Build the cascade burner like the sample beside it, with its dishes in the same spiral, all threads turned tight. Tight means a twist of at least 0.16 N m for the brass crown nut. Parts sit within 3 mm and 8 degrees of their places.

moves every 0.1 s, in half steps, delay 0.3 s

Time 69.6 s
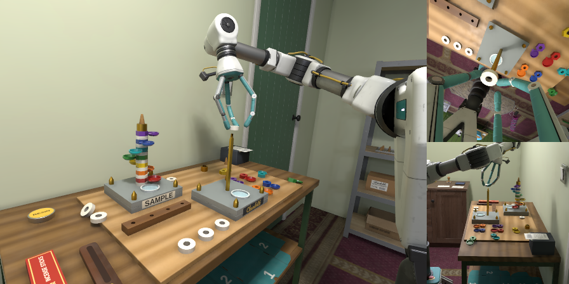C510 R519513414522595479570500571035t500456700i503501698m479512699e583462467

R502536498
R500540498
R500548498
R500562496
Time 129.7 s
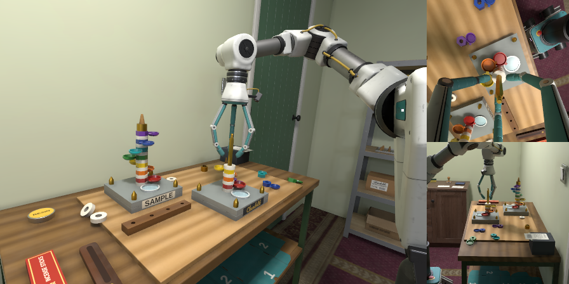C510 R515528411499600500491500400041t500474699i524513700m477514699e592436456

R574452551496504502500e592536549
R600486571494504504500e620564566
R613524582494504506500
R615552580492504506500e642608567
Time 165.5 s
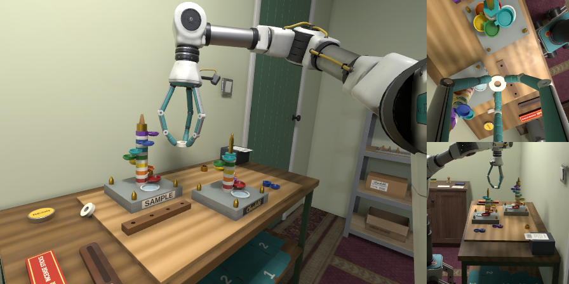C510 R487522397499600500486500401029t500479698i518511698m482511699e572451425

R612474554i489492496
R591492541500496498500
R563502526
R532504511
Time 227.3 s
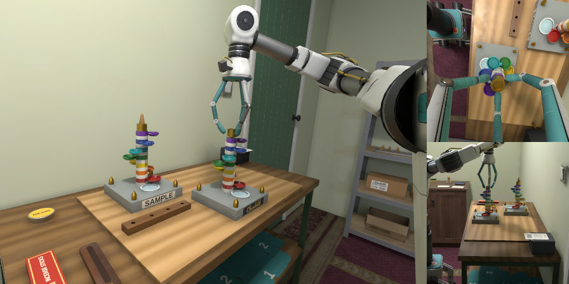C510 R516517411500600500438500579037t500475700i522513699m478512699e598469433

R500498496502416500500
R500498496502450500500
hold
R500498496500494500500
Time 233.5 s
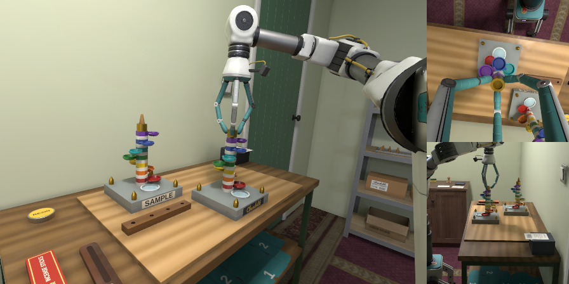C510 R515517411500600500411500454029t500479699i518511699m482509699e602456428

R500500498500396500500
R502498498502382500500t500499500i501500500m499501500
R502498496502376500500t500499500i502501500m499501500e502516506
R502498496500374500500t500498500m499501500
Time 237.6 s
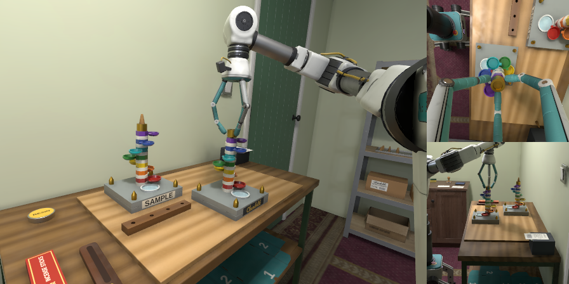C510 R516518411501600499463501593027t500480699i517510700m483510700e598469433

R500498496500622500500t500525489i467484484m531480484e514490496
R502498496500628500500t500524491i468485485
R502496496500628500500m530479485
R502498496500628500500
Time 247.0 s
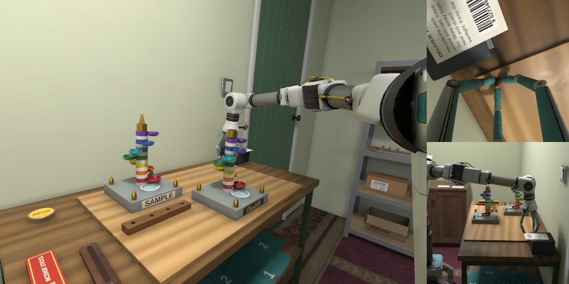C510 R520567508494599512491511401012t500489700i511507700m488507699e589484436

Rt500503498i497497498m502499499
Rt500507497i491494496m507496497
R502494496t500507498i493496498m504497498
R502482496
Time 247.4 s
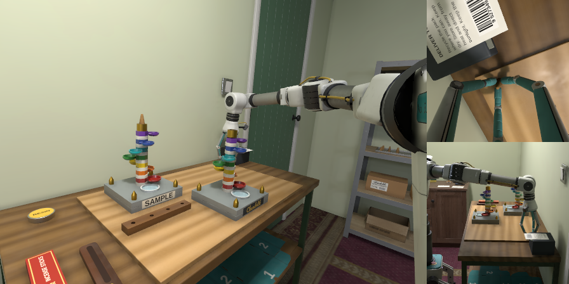C510 R520567508494599512491511401011t500490700i511507700m490506700e589484436

R500464490t500505499
R499436468i493495498e514468496
R496414442e532456493
R497404416e546454494
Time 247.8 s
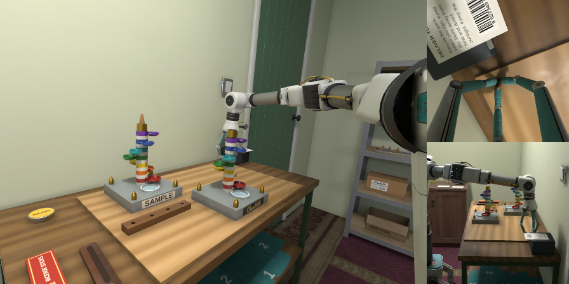C510 R521565508494599512491511401009t500491699i511507700m490506699e589483436

R495406398500500498500e550466490
R494410388
R494414382m506497498
R494418380t500506498i493494497
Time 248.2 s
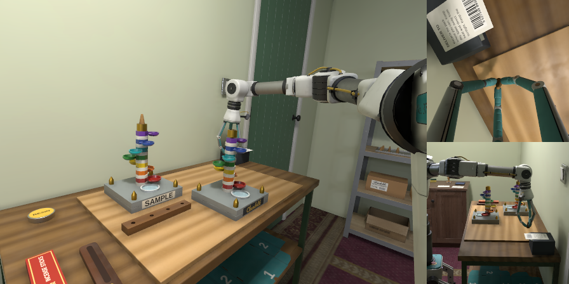C510 R520550496494599513491512401009t500491700i510507700m490506699e598475435

R492420380i492494497m507497498
R492422378
R492424378e514476490
R494426376m506496497e510474490
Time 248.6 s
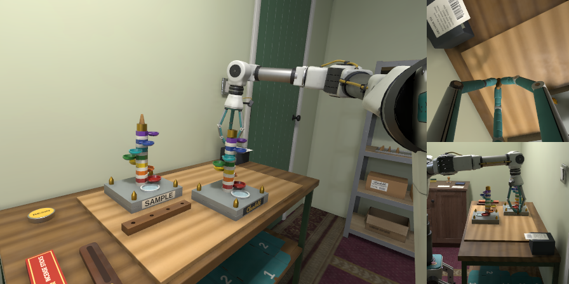C510 R519535475495599513491512401009t500491700i510507700m490506699e606471433

R494428374e504470490
R492428372
R492432372
R492438370i493495497m506497498
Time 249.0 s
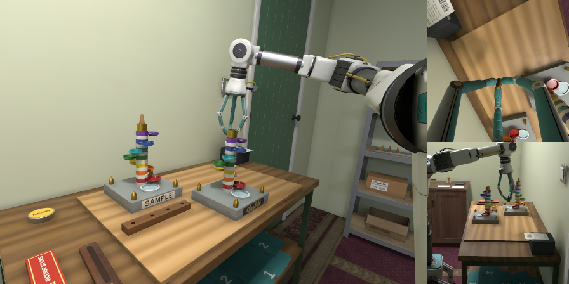C510 R518522454495599513491512401009t500491700i510507700m490506699e608466431

R493446368i492494497
R493462368e480468491
R494480376i493494497e480470491
R497496402i492494497
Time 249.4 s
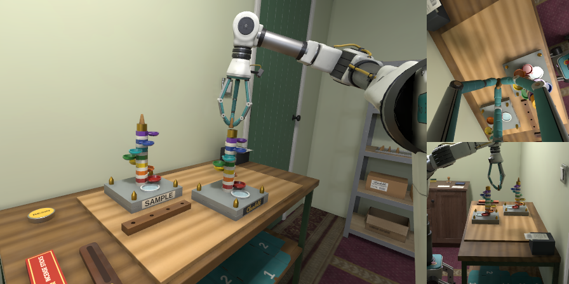C510 R516511431495599513491512401009t500491700i510507700m490506699e606461429

R498504432i493494497
R501506464t500505498i494495497m504498498
R501504484
hold
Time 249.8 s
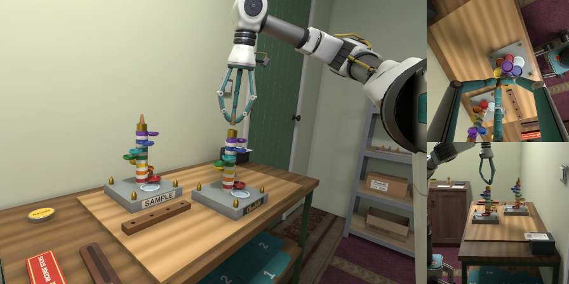C510 R516509413495599513491512401009t500491700i510507700m490506699e602456428

Rm505497499
hold
hold
R500502500496500496500
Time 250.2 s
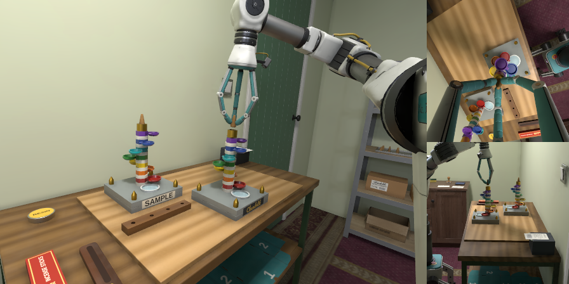C510 R516510411495599512491512401009t500491699i510507700m490506699e602456428

R498506502492500494500
R496510504490500492500
R496512504
R500512500
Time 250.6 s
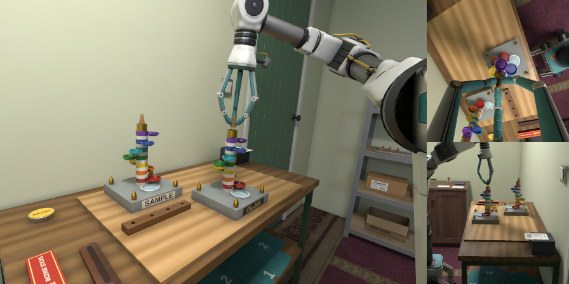C510 R516510411497599510491510401009t500491699i510507700m490506699e601456428

R500512496
R502510496
R500506496
hold
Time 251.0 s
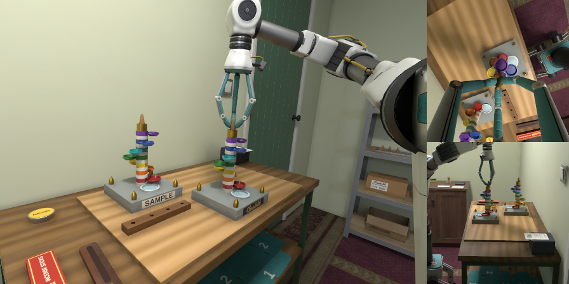C510 R516513412499600507492507401009t500491699i510507700m490506699e600457429

hold
Rt500502500i497498499m502499499
Rt500501500i500500501m500500501
Rt500499500i501500500m499501500
Rt500498500i501501500m498501500
Rt500498500i502501500
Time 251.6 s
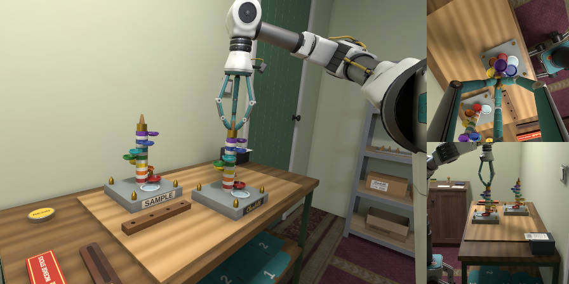C510 R516513412499600507492507401011t500490700i511507700m489506700e600457429

Rt500497500i503502500m497501500
Rt500491500i509505500m493504500
Rt500489500i513507500m492505500
Ri513507500m492504500
Ri505502500m497502500
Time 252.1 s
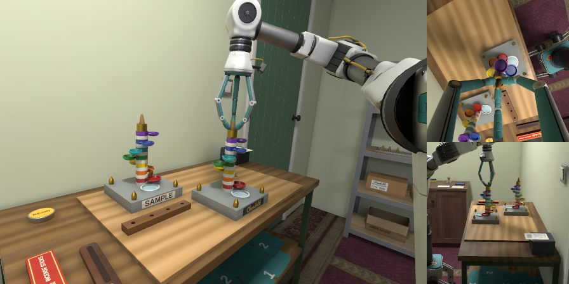C510 R516514412499600507492507401015t500487700i512508699m487507699e600457429

Ri498498500
Ri496497500
R500488498
R500470498
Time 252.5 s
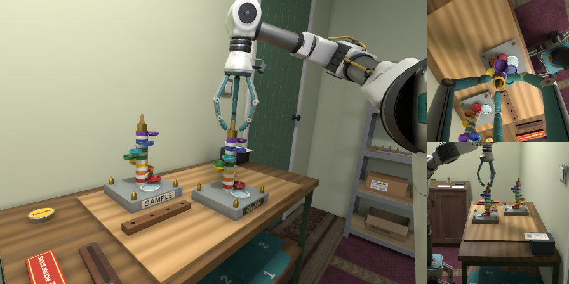C510 R516514412499600507492507401037t500477700i524514699m479512700e600457429

R506446502i499500500
R514426512
R527422533e524488491
R542432557
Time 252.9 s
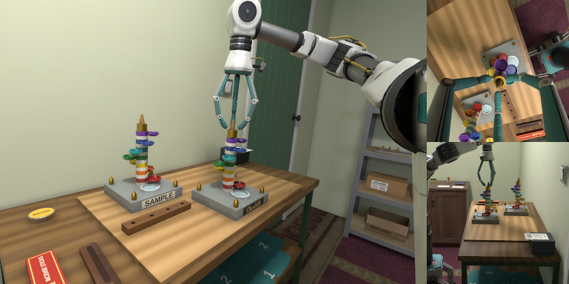C510 R516511412499600507492507401034t500477700i521512699m479512700e600456428

R550448566
R546464558
R531478537
R515488517
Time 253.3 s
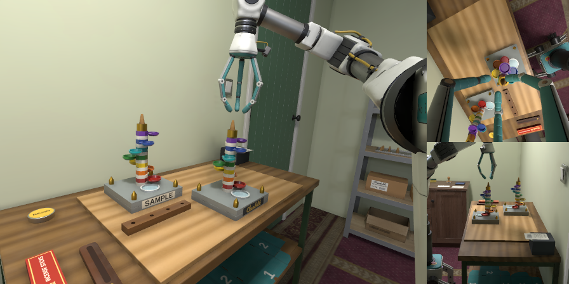C510 R521498419499600507492507401034t500477700i520512699m479512700e605455427

hold
hold
hold
hold
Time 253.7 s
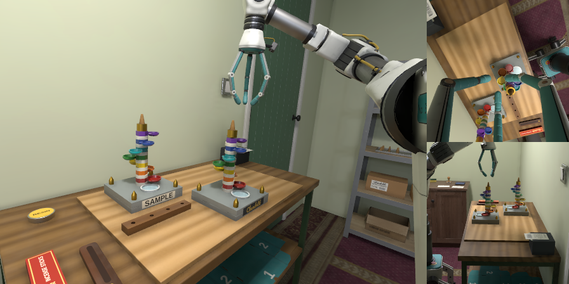C510 R526495426499600507492507401034t500477700i520512699m479512700e608457427

hold
hold
hold
hold
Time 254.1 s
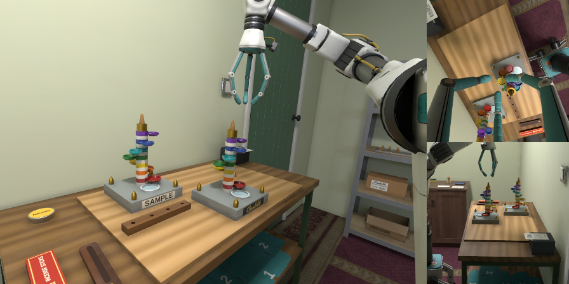C510 R526495426499600507492507401034t500477700i520512699m479512700e608456427

hold
hold
hold
hold
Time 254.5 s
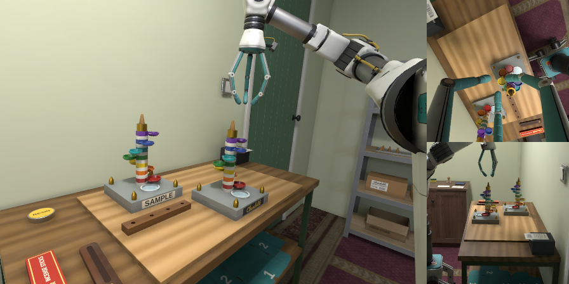C510 R526495426499600507492507401034t500477700i520512699m479512700e608456427

done
